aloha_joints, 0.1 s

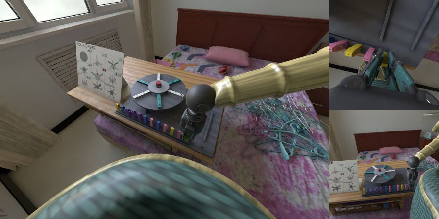R joints 124 25 72 142 109 66 113, 377 19 70, 0 0 -100, -9 -100 0, 13. Torso joints 480. Camera 123 29 525, 60 25 -76, 38 -93 0
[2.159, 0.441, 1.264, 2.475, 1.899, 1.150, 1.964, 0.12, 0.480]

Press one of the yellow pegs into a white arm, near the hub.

[2.175, 0.457, 1.314, 2.433, 1.971, 1.199, 1.808, 0.00, 0.480]
